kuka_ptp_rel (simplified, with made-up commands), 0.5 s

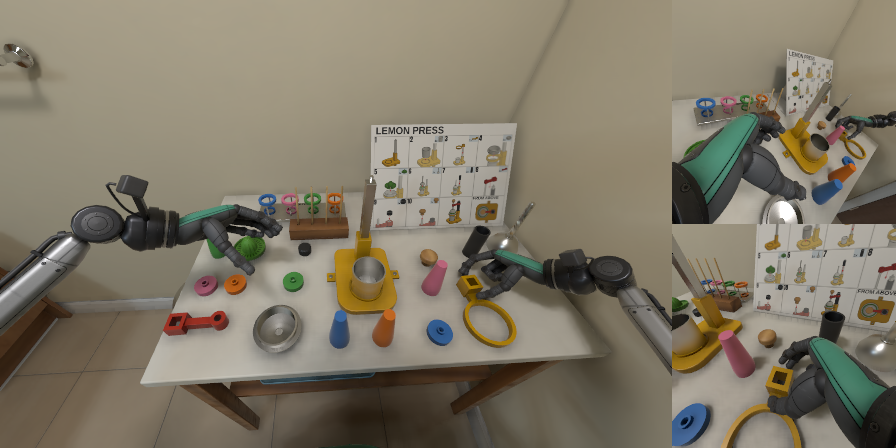R joints -4 44 18 94 90 -65 -8, 449 -363 35, -5 64 -76, 100 7 -1, 52, tips 15 14 125, 24 80 126, 6 80 125, -10 40 66, -21 39 59. L joints 27 53 -21 114 97 -55 25, 458 100 188, -29 -77 -57, -94 34 2, 88, tips 16 5 125, 21 -97 126, 4 -98 126, -12 -99 122, -27 -97 106. Torso joints 227. Base. Camera 151 -7 522, 73 -7 -68, -8 -100 1

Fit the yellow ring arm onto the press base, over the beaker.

R: PTP_REL {A1 0.06, A2 -0.18, A3 -0.22, A4 -0.32, A5 -0.04, A6 0.16, A7 -0.37}
R: GRIP(41.3)
R: SET_thumb({thumb_x -0.1, thumb_y 6.3, thumb_z 0.0})
R: SET_index({index_x 0.0, index_y -5.4, index_z 0.0})
R: SET_middle({middle_x 0.0, middle_y -5.4, middle_z 0.0})
L: GRIP(87.7)
